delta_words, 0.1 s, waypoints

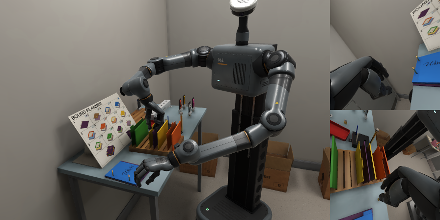R -83 454 980, -20 95 -22, 88 28 38, 11, tips 17 33 124, 25 61 125, 6 60 125, -13 40 67. L -112 561 710, -50 86 -4, 83 50 27, 26, tips 17 -26 124, 25 -68 125, 6 -68 125, -14 -68 121. Base. Camera 639, -2 35 94, 100 5 0

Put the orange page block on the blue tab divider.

R right 45 up 6 away 31 tipaway 2 cw 12 tipright 7 close 1t500500500i500500500m500500500r500500500 L right 1 tipaway 0 close 1t500500500i500500500m500500500r500500500 B500500501
